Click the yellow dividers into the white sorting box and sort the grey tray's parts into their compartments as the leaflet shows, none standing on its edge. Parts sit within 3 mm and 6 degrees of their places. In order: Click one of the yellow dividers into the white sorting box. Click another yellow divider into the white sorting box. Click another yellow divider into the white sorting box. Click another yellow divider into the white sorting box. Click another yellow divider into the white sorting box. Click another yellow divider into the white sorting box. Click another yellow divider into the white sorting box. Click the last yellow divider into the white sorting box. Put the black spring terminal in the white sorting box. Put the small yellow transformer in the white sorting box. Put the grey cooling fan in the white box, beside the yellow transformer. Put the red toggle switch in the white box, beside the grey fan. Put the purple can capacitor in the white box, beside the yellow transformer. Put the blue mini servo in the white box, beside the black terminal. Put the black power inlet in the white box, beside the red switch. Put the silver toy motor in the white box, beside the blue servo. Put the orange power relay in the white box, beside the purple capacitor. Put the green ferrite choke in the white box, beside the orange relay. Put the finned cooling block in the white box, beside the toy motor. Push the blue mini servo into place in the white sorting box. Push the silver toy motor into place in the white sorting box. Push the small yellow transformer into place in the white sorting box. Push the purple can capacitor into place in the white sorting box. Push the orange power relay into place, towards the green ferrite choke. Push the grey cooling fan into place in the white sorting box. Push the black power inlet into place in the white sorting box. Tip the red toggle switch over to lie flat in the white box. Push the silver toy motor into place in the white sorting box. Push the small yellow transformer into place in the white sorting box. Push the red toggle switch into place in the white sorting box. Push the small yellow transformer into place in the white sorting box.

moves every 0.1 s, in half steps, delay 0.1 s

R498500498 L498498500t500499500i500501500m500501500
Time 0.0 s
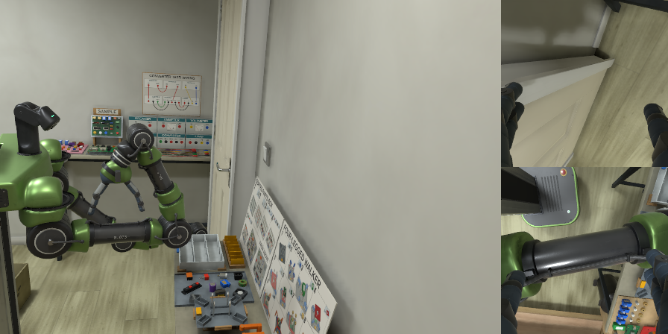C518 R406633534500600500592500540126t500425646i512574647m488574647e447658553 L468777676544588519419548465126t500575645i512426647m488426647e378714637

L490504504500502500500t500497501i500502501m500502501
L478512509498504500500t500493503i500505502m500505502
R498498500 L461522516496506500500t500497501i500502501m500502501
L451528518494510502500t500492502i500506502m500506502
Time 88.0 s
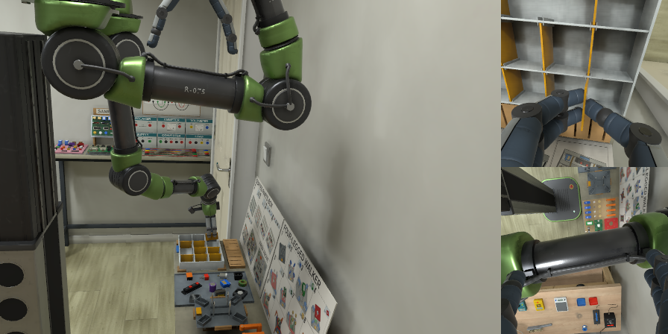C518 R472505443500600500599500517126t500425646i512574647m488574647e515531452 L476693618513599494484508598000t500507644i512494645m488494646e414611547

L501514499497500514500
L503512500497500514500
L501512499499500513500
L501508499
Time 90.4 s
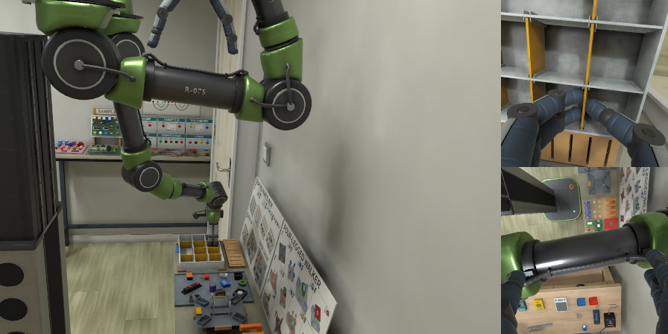C518 R472505443500600500599500517126t500425646i512574647m488574647e515531452 L477700619502600491483509598003t500510644i512490646m488490646e419610551

L487460425503482503500t500504501i500496501m500495500
L482474390503474503500t500504501i500496501
L479486370504470501500t500505502i500495501m500496501
L476496359503466503500t500504501
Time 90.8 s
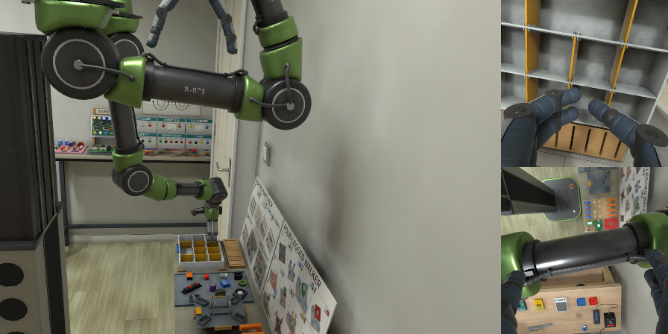C518 R472505443500600500599500517126t500425646i512574647m488574647e515531452 L475694608501600493474507596010t500514644i512487646m488486646e413611544

L475502357503466503500t500504500i500497500m500497500
L475504357503464503500t500502500i500498500m500498500
L475504357503464503500t500502500i500497500m500497500
L476504356503466503500t500502500i500498500
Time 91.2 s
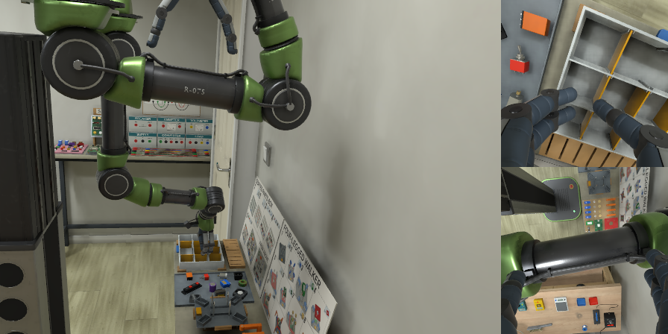C518 R472505443500600500599500517126t500425646i512574647m488574647e515531452 L471693579501600497452503588018t500518645i512483647m488483647e400611537

L476504359501466501500t500502500i500498500m500498500
L478504369501468501500
L481504386501472501500t500501500i500499500m500499500
L485502410500478503500t500501500i500499500m500499500
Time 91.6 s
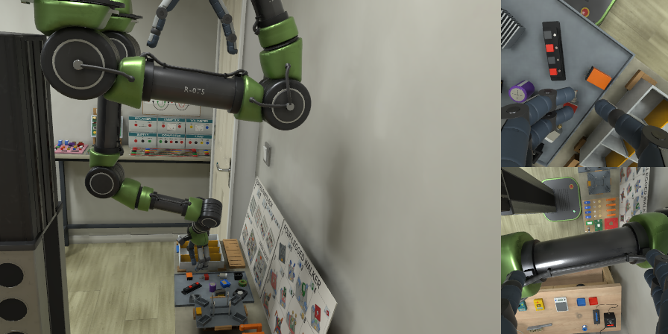C518 R472505443500600500599500517126t500425646i512574647m488574647e515531452 L467694554501600500435500576022t500520645i512481647m488481647e396611540

L487502434499484501500
L493502462
hold
L499500496
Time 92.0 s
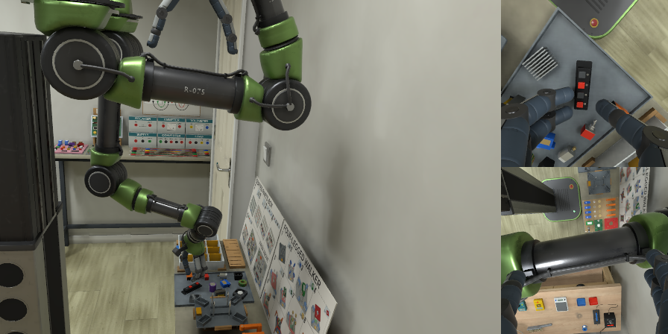C518 R472505443500600500599500517126t500425646i512574647m488574647e515531452 L465695544500600501429499570023t500521645i512480647m488480647e396611541

hold
hold
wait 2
L499500499
hold
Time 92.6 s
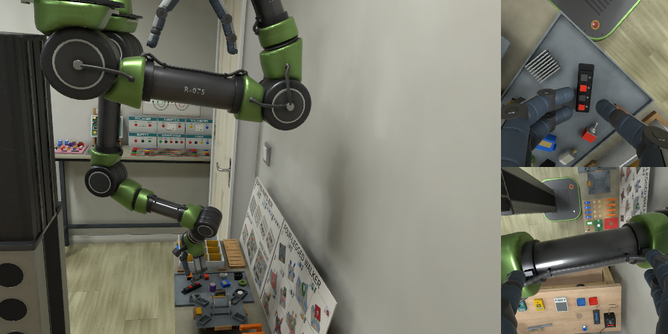C518 R472505443500600500599500517126t500425646i512574647m488574647e515531452 L465695543500600500428500570024t500521645i512480647m488480647e396611541

hold
L500512500
L500524500
L500536500
L500542500501498499500
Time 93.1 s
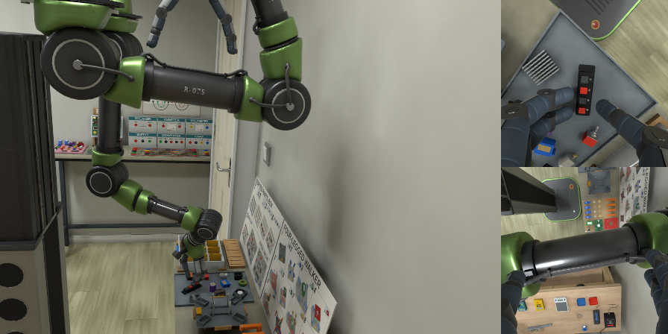C518 R472505443500600500599500517126t500425646i512574647m488574647e515531452 L465698543500600500428500570024t500521645i512480647m488480647e398611540

L499540501
L497532500
L499518499
L499508499
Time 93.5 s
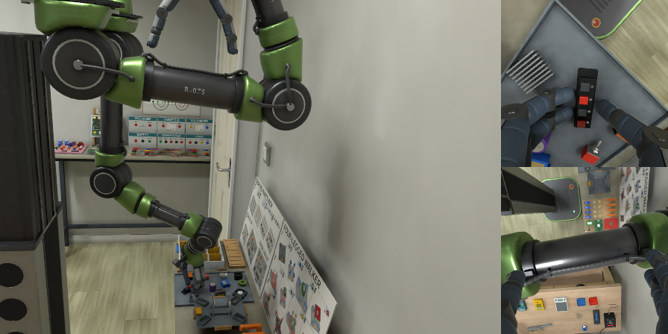C518 R472505443500600500599500517126t500425646i512574647m488574647e515531452 L466705543500600500428500569024t500521645i512480647m488480647e401611540

hold
Lt500496500i500504500m500505500
Lt500495500i500505500
Li500505500m500505500
Lt500495500i500505500m500506500
